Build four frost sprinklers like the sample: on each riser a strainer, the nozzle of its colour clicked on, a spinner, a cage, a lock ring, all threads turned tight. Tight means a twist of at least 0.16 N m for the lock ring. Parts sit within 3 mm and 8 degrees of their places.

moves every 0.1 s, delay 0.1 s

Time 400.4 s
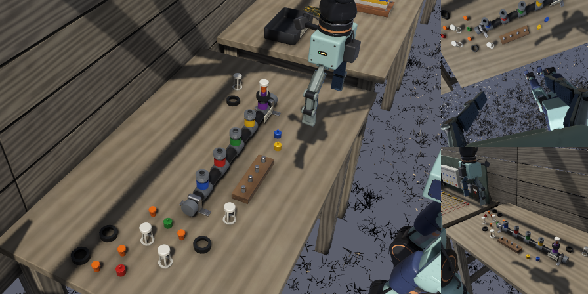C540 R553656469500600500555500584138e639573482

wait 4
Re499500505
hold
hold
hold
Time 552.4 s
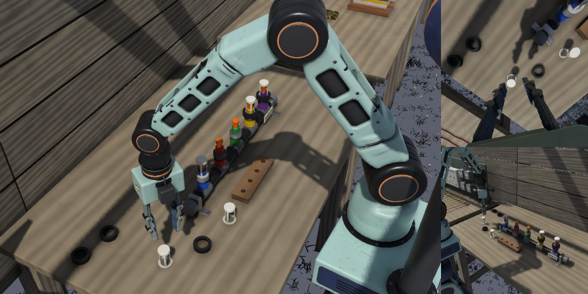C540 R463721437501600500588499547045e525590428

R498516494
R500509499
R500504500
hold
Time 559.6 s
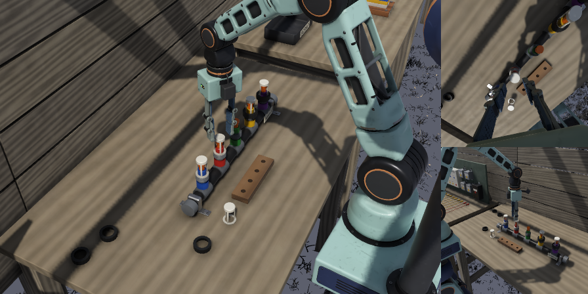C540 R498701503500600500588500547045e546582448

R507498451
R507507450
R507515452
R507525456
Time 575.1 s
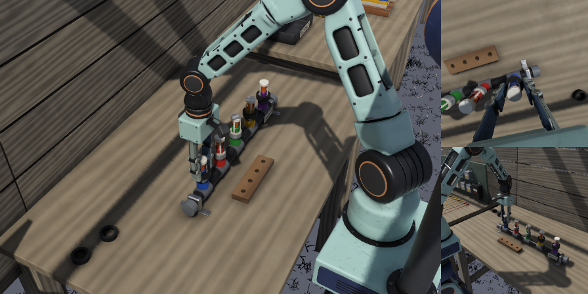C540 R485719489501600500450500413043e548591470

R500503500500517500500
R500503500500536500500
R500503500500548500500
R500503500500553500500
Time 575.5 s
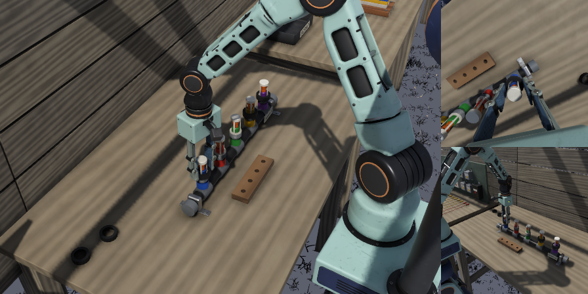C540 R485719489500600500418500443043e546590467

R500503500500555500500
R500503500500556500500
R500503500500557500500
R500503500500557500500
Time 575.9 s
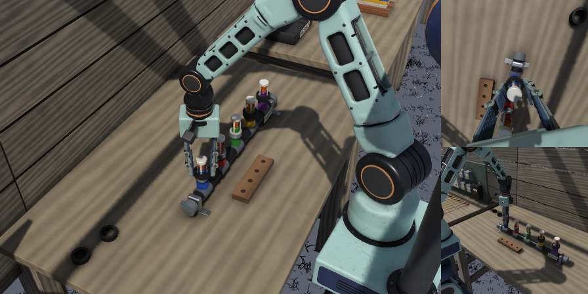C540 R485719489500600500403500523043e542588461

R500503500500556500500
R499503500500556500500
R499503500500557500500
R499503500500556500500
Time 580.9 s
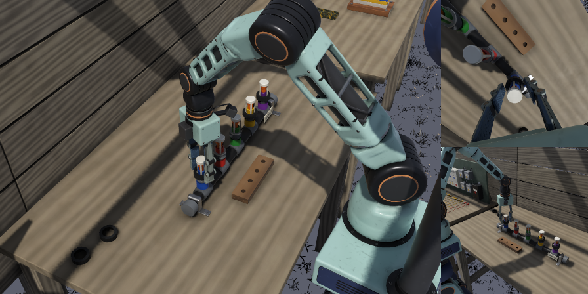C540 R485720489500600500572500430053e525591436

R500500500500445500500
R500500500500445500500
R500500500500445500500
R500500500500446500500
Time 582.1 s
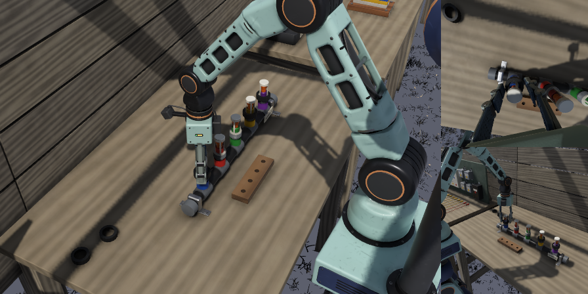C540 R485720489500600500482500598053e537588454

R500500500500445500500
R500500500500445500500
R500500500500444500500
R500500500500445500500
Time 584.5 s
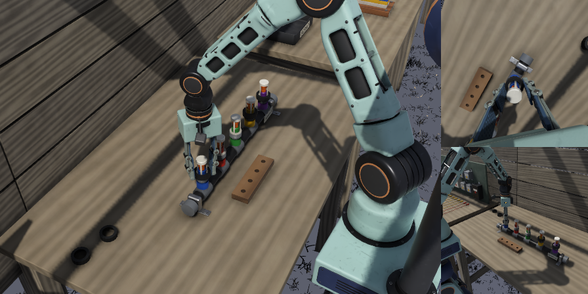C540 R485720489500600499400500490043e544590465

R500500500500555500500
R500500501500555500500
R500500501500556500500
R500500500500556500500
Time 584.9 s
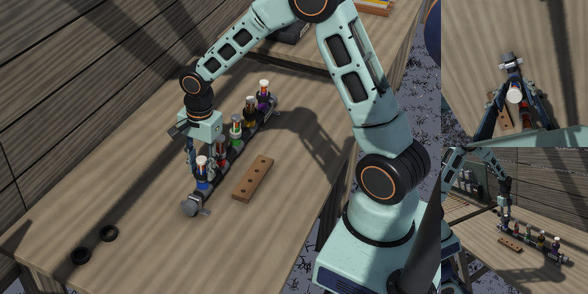C540 R485720489500600499426500568043e540588459

R499500500500555500500
R499500500500555500500
R499500501500556500500
R499500501500556500500
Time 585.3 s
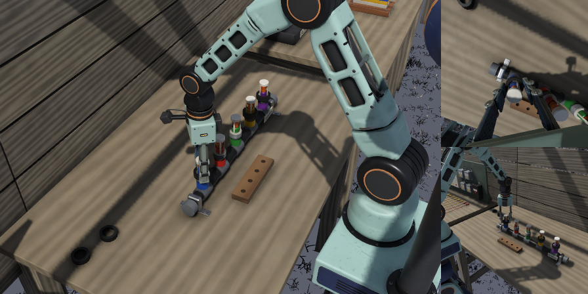C540 R485720488500600500502500600043e537588453

R499500501500556500500
R499500501500556500500
R499500501500556500500
R500500501500556500500
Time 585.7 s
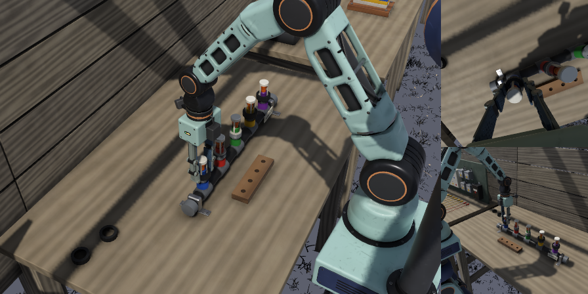C540 R485720488500600500576500565043e533588447

R500500501500556500500
R500500501500555500500
R500500501500556500500
R500500501500556500500
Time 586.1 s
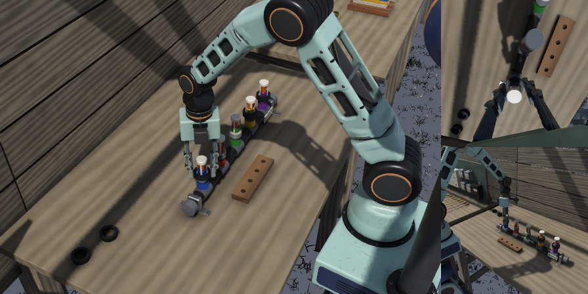C540 R485720488500600500599500486043e528590441

R500500501500556500500
R500500501500555500500
R500500501500556500500
R500500501501555500500e487507481
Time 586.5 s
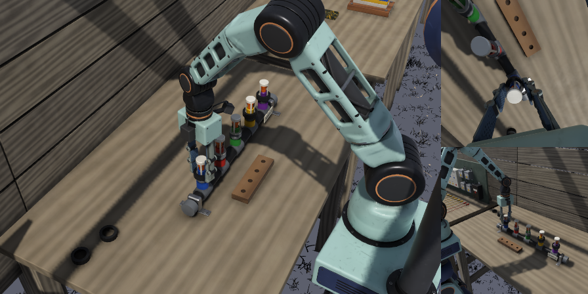C540 R485720488500600499555500416043e524592436

R500500501501555500500
R500500501500555500500
R500500501500555499500
R500500501500556499500
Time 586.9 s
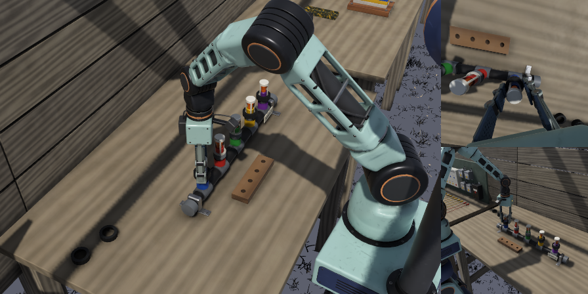C540 R485720489500600500474500404043e518596428

R500500500500551500500
R500500500500538500500
R500500500500525500500
R500500501500512500500
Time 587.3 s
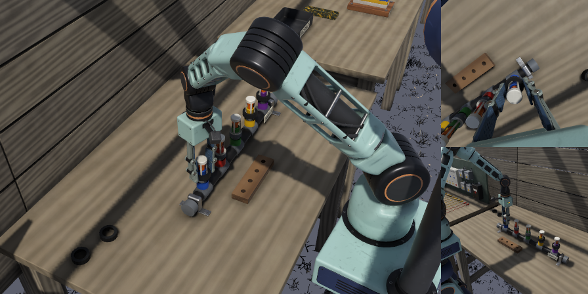C540 R485720489500600500420500440043e514599423

hold
hold
R500500500500500500510
hold
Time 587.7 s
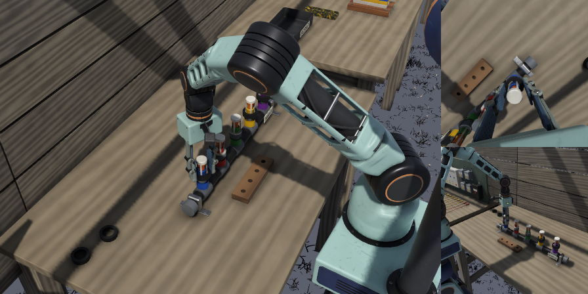C540 R485720489500600500416500446043e514600423

R500500500
hold
R500500500500493500500
R500500500500477500500
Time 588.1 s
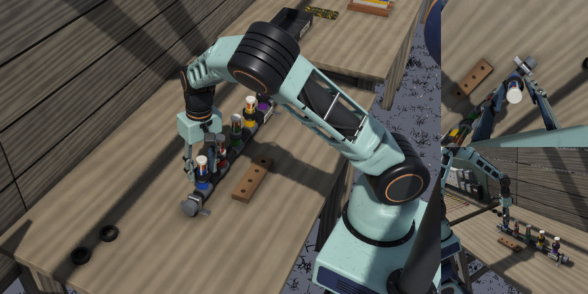C540 R485720489500600500417500445054e514599423

R500500500500462500500
R501500500500451500500
R500500500500446500500
R500500500500445500500
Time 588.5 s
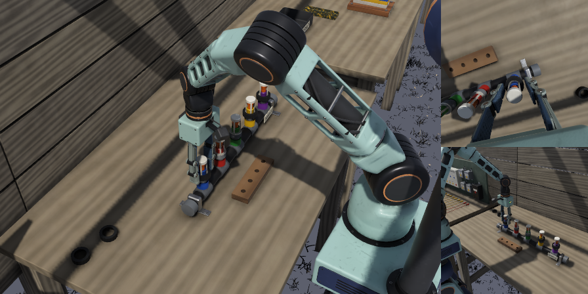C540 R485720489500600500463500407054e519595429

R500500500500444500500
R500499500500444500500
R500499500500445500500
R500500500500444500500
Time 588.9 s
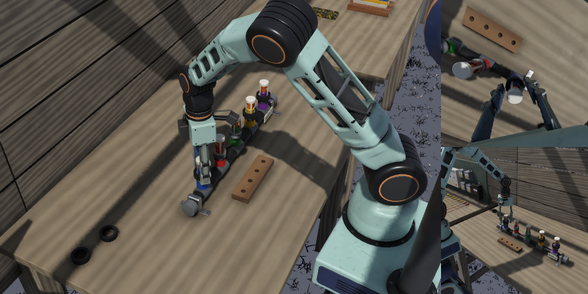C540 R485720489500600500546500411054e524592436

R500500500500445500500
R500500500500445500500
R500500500500444500500
R500500500500445500500
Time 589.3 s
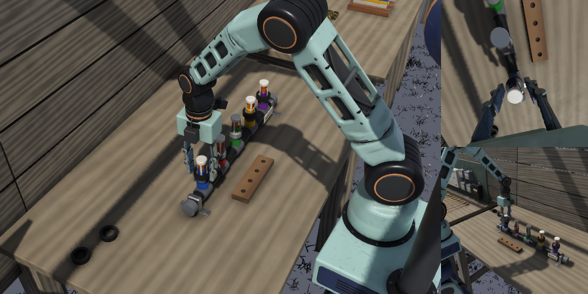C540 R485720489500600501597500476054e529589442

R500500500500446500500
R500500500500445500500
R500500500499445500500
R500500500499445500500
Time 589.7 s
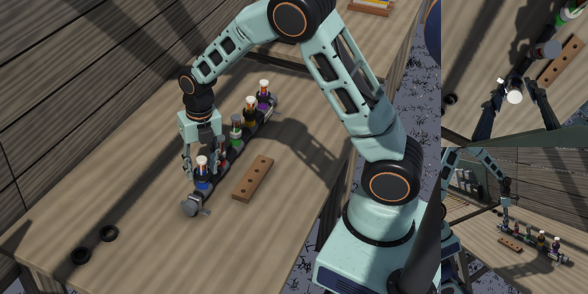C540 R485720489500600500583500556054e533588449

R500500500500445500500
R500500500500445500500
R500500500500445500500
R501500500500445500500e507500509
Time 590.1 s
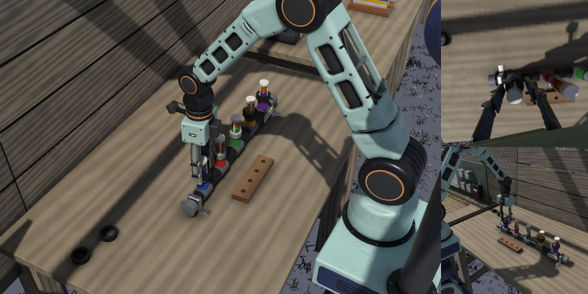C540 R485720489500600500514500599054e537588454

R501500500500444500500
R500500500500444500500
R500500500500444500500
R500500500500444500500
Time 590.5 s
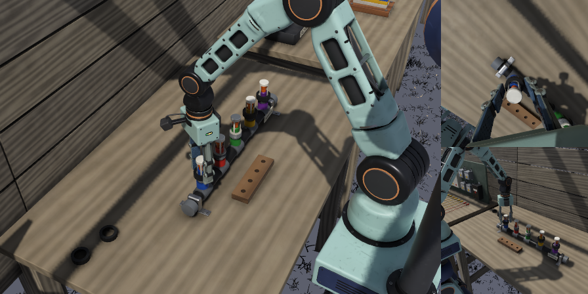C540 R485720489500600500434500575054e540589459

R500500500500448500500
R500500500500453500500
R500500500500463500485
R500500500500481500500
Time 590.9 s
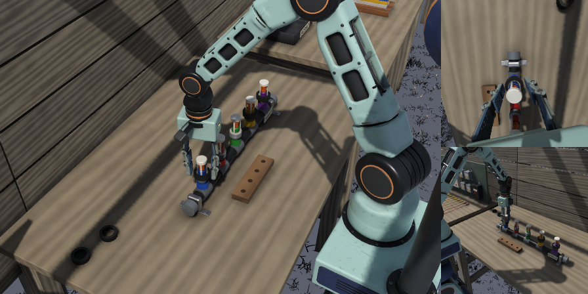C540 R485720489501600500401501510054e544590464

R500500500500495500500
hold
hold
hold
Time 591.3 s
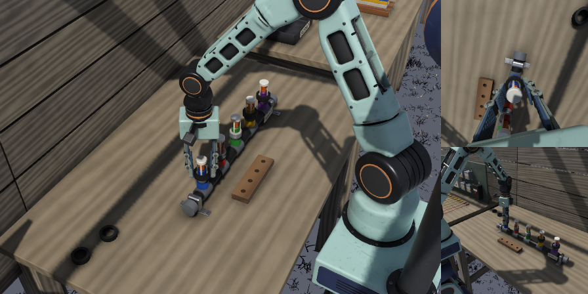C540 R485720489501600500400501500043e544590465

R500500500500507501495
R500500500500523501500
R500500500500538500500
R500500500500549500500
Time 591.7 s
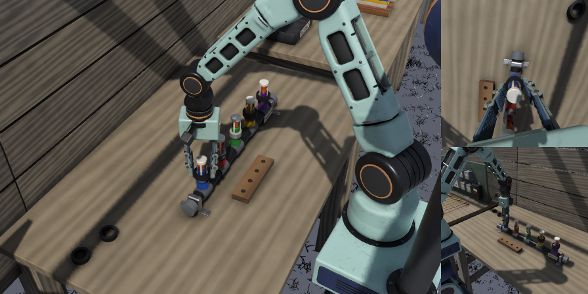C540 R485720489500600500403500523043e543589462

R499500500500555500500
R499500500500556500500
R499500500500556500500
R499500500500556500500
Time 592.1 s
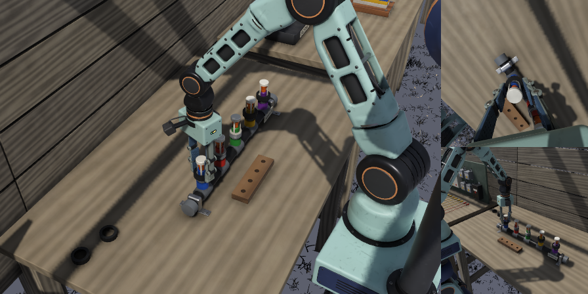C540 R485720489500600500450500587043e539588457

R499500500500556500500
R499500501500555500500
R499500501500556500500
R499500501500556500500
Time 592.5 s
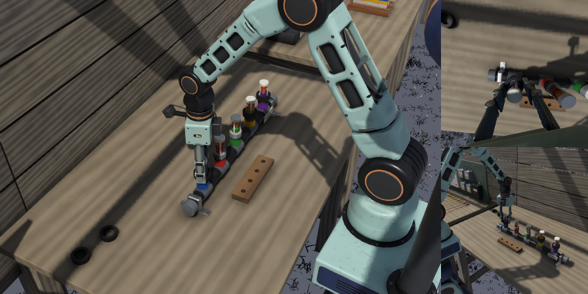C540 R485720488500600500532500595043e535588451

R499500501500556500500
R499500501500555501500
R499500501500556501500
R499500501500555500500
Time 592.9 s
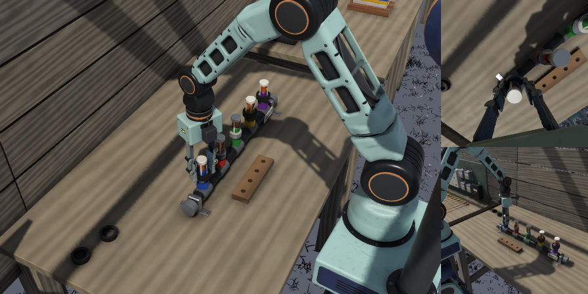C540 R485720488500600500593500538043e531589445

R499500501500555500500
R500500501500556501500
R500500501500556500500
R500500501500556500500e488506482
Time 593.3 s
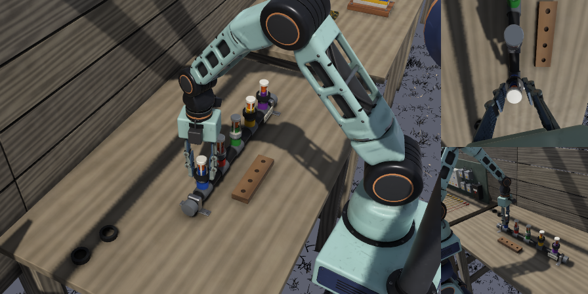C540 R485720488500600500590500456043e526590439

R500500501500556500500
R500500501500556500500
R500500501501555500500
R500500501500556499500
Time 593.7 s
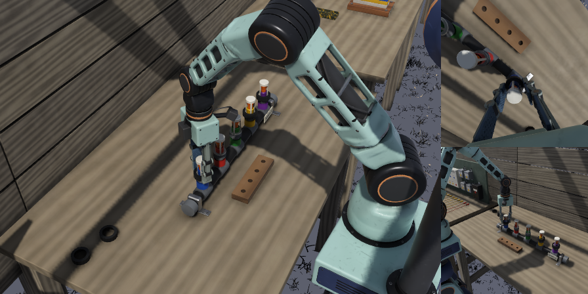C540 R485720488500600500526500403043e521593432

R500500501500551500500
R500500500500539500500
R500500500500526500500
R500500500500513499500
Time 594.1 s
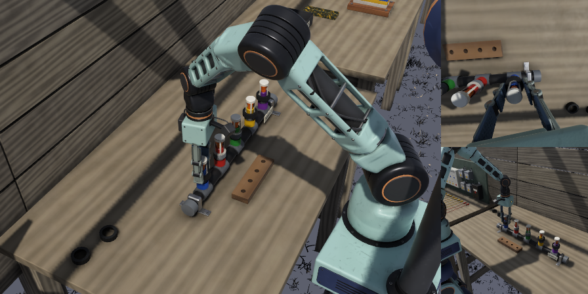C540 R485721489500600500461500408043e518596427

hold
hold
R500500500500500500514
hold
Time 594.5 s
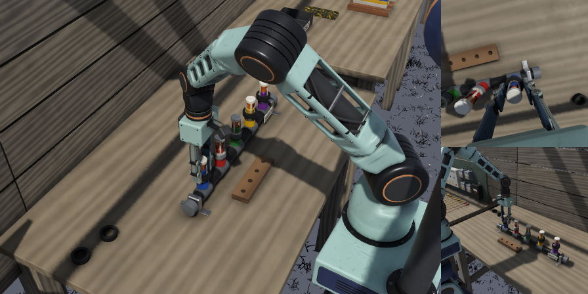C540 R485721489500600500455500411043e517597427

hold
hold
R501500500
R501493500
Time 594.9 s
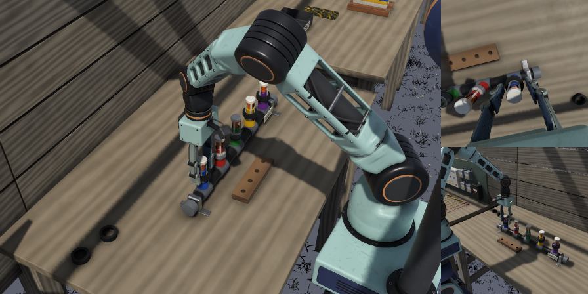C540 R485720489500600500455500411057e517597427

R500482500
R500468500
R499458500500499500503
R491462494500491500500
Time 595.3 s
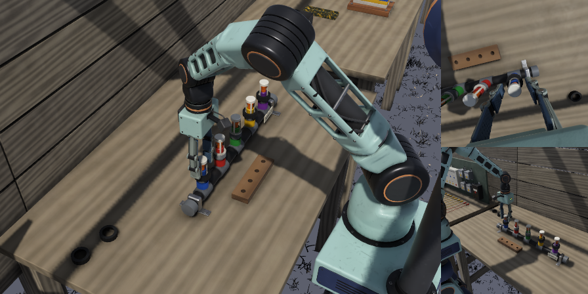C540 R485710489500600500455500411057e523591425

R480472486500480500500
R468487478500470500500
R461500474500463500500
R459508472500458499500
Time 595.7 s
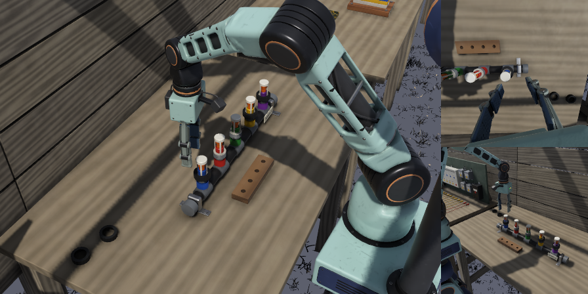C540 R475700482500600500488500401060e525590423

R458512472500454500500
R460514473500452501500
R461515474500451501500
R462515474500451501500
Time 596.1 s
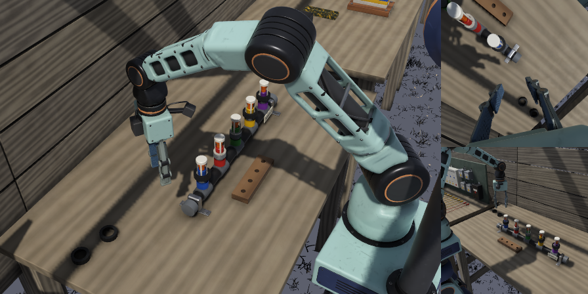C540 R456706470501600500556500417060e518596424

R462516474500450501500
R462518474500449501500
R463519475499450501500
R463520475499451501500
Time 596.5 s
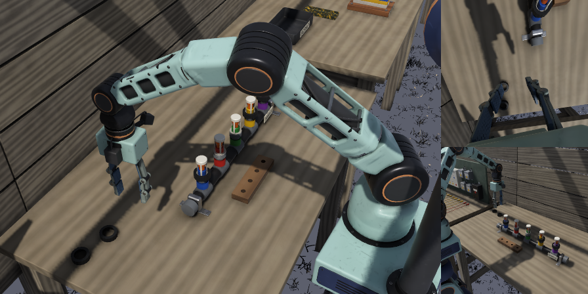C540 R439713459501600501598500479060e509605426

R463521475500453501500e478529502
R462524474500454501500e477535500
R463526474500457501500
R467526478500463501500
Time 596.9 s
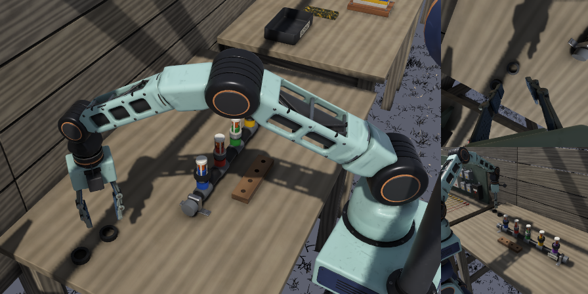C540 R423723448501600500588499548060e499621428

R470525481500469501500
R479522487500481501500
R488518492500491501500
R495511496
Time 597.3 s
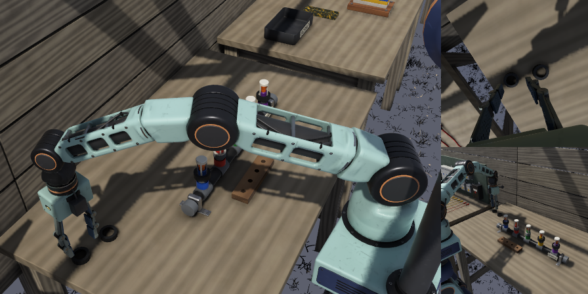C540 R411734441501600500562499578060e493636428

R498505499
R500502500
hold
hold
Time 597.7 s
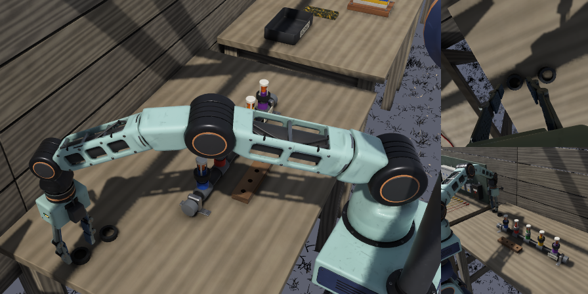C540 R411736441500600500561500579060e493637428

R500504500
R500509501
R500512501
R500510500
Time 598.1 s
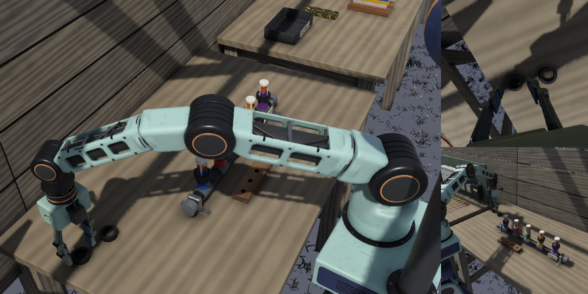C540 R411738441500600500562500579060e492638428

R500507500
R500504500
hold
hold
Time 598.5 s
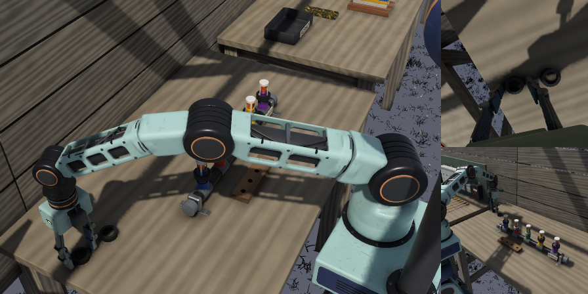C540 R411741441500600500562500579060e492640428

R500500500500499500480
hold
hold
hold
hold
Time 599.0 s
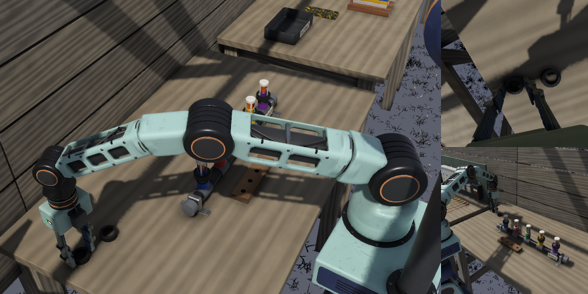C540 R411741441500600500561500579044e492640428

hold
R500500500500500500495
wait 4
R501489501500497500500
R503477503500491500500
